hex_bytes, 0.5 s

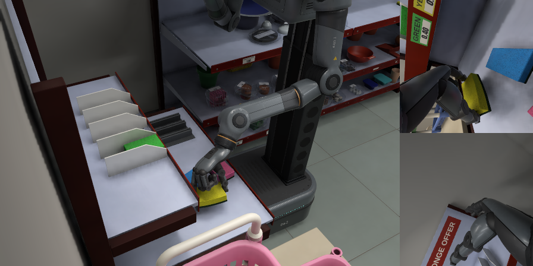R -184 344 1162, -33 -15 -93, -93 20 29, 96, tips 17 -13 122, 29 106 124, 6 107 125, -18 107 121. L 34 825 702, 16 88 -46, 89 7 45, 55, tips 17 1 124, 28 -97 126, 6 -44 69, -13 -41 62. Camera 898, 0 65 76, 100 0 0

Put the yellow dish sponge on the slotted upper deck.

8008008008008008000008008008008008008008008008008008008007307562EE7B87F7763743800800800800800800800800800800800800
